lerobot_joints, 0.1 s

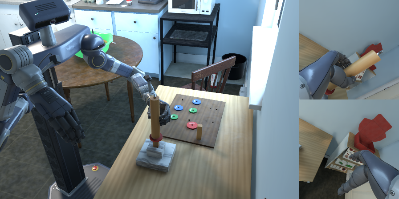R joints 53 100 -31 79 71 -115 18, 486 -340 428, 0 0 -100, 100 0 0, 96, tips 15 -12 123, 21 106 124, 4 106 125, -13 107 122, -28 104 102. L joints 62 50 -89 106 42 -9 99, 549 50 234, 25 -97 1, -97 -25 -1, 32, tips 15 -22 124, 21 -68 126, 4 -69 125, -13 -70 121, -28 -65 110. Torso joints 541. Base. Camera 1034 -708 933, -46 69 -56, 84 54 -4
{"right_j1.pos": 53.2, "right_j2.pos": 100.3, "right_j3.pos": -31.3, "right_j4.pos": 79.1, "right_j5.pos": 70.8, "right_j6.pos": -115.3, "right_j7.pos": 17.9, "right_grip.pos": 100, "right_thumb_x.pos": 14.9, "right_thumb_y.pos": -12.0, "right_thumb_z.pos": 123.1, "right_index_x.pos": 21.1, "right_index_y.pos": 105.6, "right_index_z.pos": 124.2, "right_middle_x.pos": 3.9, "right_middle_y.pos": 106.3, "right_middle_z.pos": 125.3, "right_ring_x.pos": -12.5, "right_ring_y.pos": 106.7, "right_ring_z.pos": 121.6, "right_little_x.pos": -28.2, "right_little_y.pos": 104.3, "right_little_z.pos": 102.2, "left_j1.pos": 61.8, "left_j2.pos": 50.5, "left_j3.pos": -89.5, "left_j4.pos": 105.8, "left_j5.pos": 42.3, "left_j6.pos": -9.5, "left_j7.pos": 98.9, "left_grip.pos": 33, "left_thumb_x.pos": 14.9, "left_thumb_y.pos": -21.7, "left_thumb_z.pos": 124.3, "left_index_x.pos": 20.9, "left_index_y.pos": -68.5, "left_index_z.pos": 125.6, "left_middle_x.pos": 4.1, "left_middle_y.pos": -68.8, "left_middle_z.pos": 125.4, "left_ring_x.pos": -12.8, "left_ring_y.pos": -69.6, "left_ring_z.pos": 121.2, "left_little_x.pos": -27.7, "left_little_y.pos": -64.6, "left_little_z.pos": 109.5, "t1.pos": 541.4, "forward.pos": 0.0, "left.pos": 0.0, "turn_left.pos": 0.0}

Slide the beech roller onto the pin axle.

{"right_j1.pos": 53.2, "right_j2.pos": 100.3, "right_j3.pos": -31.3, "right_j4.pos": 79.1, "right_j5.pos": 70.8, "right_j6.pos": -115.3, "right_j7.pos": 17.9, "right_grip.pos": 100, "right_thumb_x.pos": 14.9, "right_thumb_y.pos": -12.0, "right_thumb_z.pos": 123.1, "right_index_x.pos": 21.1, "right_index_y.pos": 105.6, "right_index_z.pos": 124.3, "right_middle_x.pos": 3.9, "right_middle_y.pos": 106.3, "right_middle_z.pos": 125.3, "right_ring_x.pos": -12.6, "right_ring_y.pos": 106.7, "right_ring_z.pos": 121.6, "right_little_x.pos": -28.2, "right_little_y.pos": 104.3, "right_little_z.pos": 102.2, "left_j1.pos": 61.9, "left_j2.pos": 50.5, "left_j3.pos": -90.0, "left_j4.pos": 105.6, "left_j5.pos": 41.8, "left_j6.pos": -9.1, "left_j7.pos": 99.4, "left_grip.pos": 18, "left_thumb_x.pos": 15.6, "left_thumb_y.pos": -40.2, "left_thumb_z.pos": 119.9, "left_index_x.pos": 20.6, "left_index_y.pos": -58.8, "left_index_z.pos": 123.4, "left_middle_x.pos": 4.5, "left_middle_y.pos": -63.0, "left_middle_z.pos": 124.0, "left_ring_x.pos": -12.6, "left_ring_y.pos": -68.7, "left_ring_z.pos": 120.9, "left_little_x.pos": -27.5, "left_little_y.pos": -63.9, "left_little_z.pos": 109.4, "t1.pos": 541.6, "forward.pos": -0.2, "left.pos": 0.1, "turn_left.pos": 0.0}
